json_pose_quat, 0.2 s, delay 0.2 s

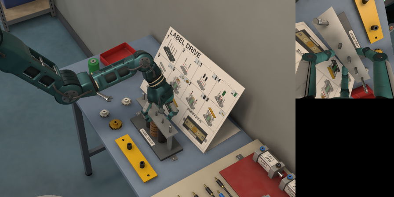R 554 -148 122, 0 0 -100, -45 89 0, 59, tips 0 -36 151, 36 21 152, -31 18 151. Base. Camera -37 -922 1263, 39 56 -74, 82 -57 1
{"arm": {"position": [0.554, -0.148, 0.122], "rotation": [0.000, -0.232, 0.973, 0.000], "gripper": 0.059, "thumb": [0.000, -0.036, 0.151], "index": [0.036, 0.021, 0.152], "middle": [-0.031, 0.018, 0.151]}, "base": [0.000, 0.000, 0.000]}

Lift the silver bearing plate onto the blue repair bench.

{"arm": {"position": [0.553, -0.148, 0.161], "gripper": 0.043, "thumb": [0.000, -0.028, 0.150], "index": [0.019, 0.011, 0.148], "middle": [-0.021, 0.013, 0.149]}}
